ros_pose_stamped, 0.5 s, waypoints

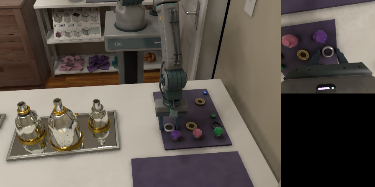R 604 118 25, 0 0 -100, -2 -100 0, 53. Base. Camera 1304 -46 769, -77 6 -63, 7 100 0
pose: {position: {x: 0.6036, y: 0.1177, z: 0.0252}, orientation: {x: -1.000, y: 0.008, z: 0.001, w: 0.000}}
gripper: {position: 0.0528}
base: {forward: 0.0000, left: 0.0000, turn_left: 0.000}

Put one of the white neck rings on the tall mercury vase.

pose: {position: {x: 0.6034, y: 0.1179, z: 0.0215}, orientation: {x: -1.000, y: 0.008, z: 0.000, w: 0.000}}
gripper: {position: 0.0128}
